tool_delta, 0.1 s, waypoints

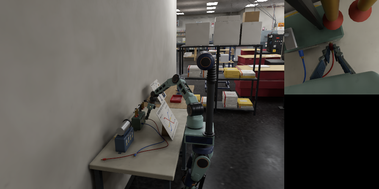R 18 883 2200, -31 95 8, 28 1 96, 15. Base. Camera 1819, -1 27 96, 100 4 0

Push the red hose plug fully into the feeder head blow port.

R515499504499503498485 B500501500
